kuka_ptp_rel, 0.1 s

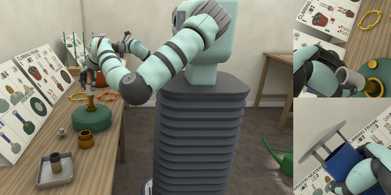R joints 0 15 -9 131 35 -43 95, 451 -132 314, 49 87 -4, 87 -49 0, 21, tips 12 22 103, 17 64 106, 3 46 104. L joints 45 35 -47 110 63 -88 57, 461 51 181, 2 1 -100, -82 58 -1, 23, tips 13 -19 105, 18 -56 105, 3 -53 106. Torso joints 341. Base. Camera 246 894 495, -4 -92 -39, -100 3 2

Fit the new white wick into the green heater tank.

R: GRIP(5.7)
L: PTP_REL {A1 -0.82, A2 -0.28, A3 -0.41, A4 -0.73, A5 -1.36, A6 1.35, A7 -0.84}
L: GRIP(8.4)
